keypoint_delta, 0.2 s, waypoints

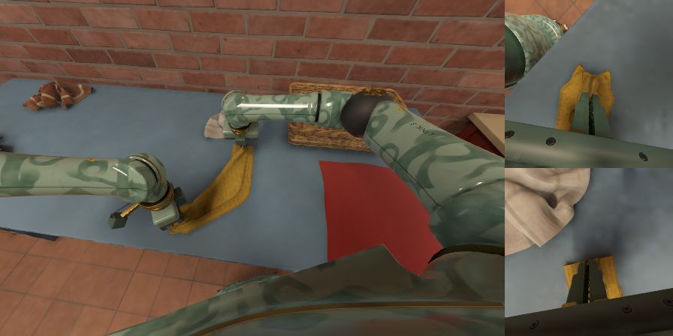R -34 468 442, 2 95 30, 100 0 -5, 4. L -207 468 161, 0 100 -1, -46 1 89, 4. Base. Head -15 55. Camera 499, 0 82 57, 100 0 0

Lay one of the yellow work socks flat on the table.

R502502498504500500496500500 L502504500502500496498500504 B500500500
